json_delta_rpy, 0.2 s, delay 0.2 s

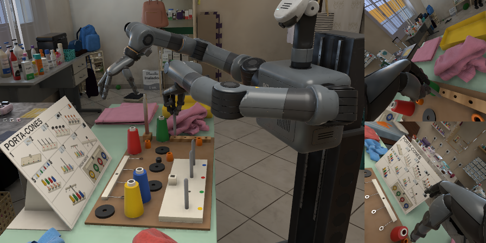R 600 -297 272, 0 0 -100, 100 0 0, 96, tips 17 -13 122, 29 106 123, 6 107 125, -18 107 121. L 376 -345 152, 3 -6 -100, -38 92 -7, 2, tips 17 -38 123, 25 -58 124, 6 -56 124, -13 -42 57. Camera 749 888 623, -29 -88 -37, -95 32 -3

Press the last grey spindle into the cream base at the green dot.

{"right": {"position": {"x": 0.0, "y": 0.1, "z": 0.0}}, "left": {"position": {"x": 10.1, "y": 45.2, "z": 1.2}, "rotation": {"roll": 0.0, "pitch": 0.1, "yaw": 3.4}, "grip": 0.00}}
